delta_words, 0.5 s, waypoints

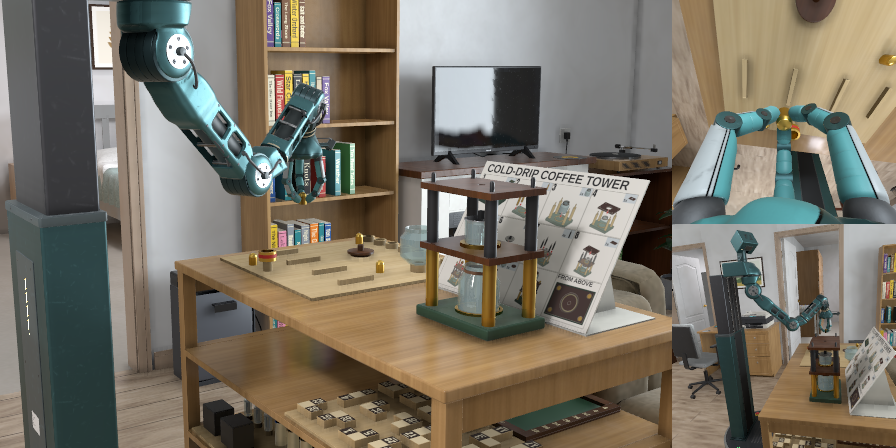R -82 287 1975, -1 100 0, 21 0 -98, 14, tips 0 -15 151, 13 8 151, -13 8 151. Base. Camera 1273, 0 18 98, 100 1 0

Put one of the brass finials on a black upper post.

R right 162 up 52 near 97 cw 18 close 14t500514493i481489488m519490488
